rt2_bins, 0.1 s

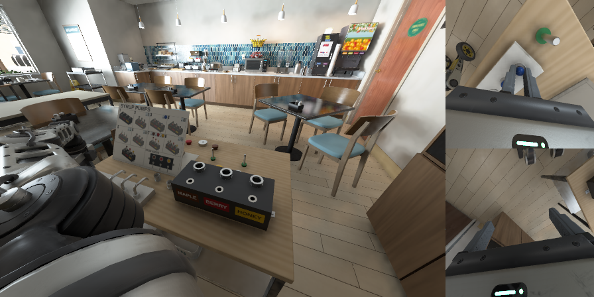R 311 -256 445, 0 0 -100, 0 100 0, 110. L 5 792 43, 0 0 -100, 53 85 -1, 16. Base. Head 48 32. Camera 100 66 477, 57 63 -54, 74 -67 0

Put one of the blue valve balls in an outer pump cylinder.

0 128 128 128 128 128 128 0 130 126 133 128 128 130 255 128 128 128 128 128
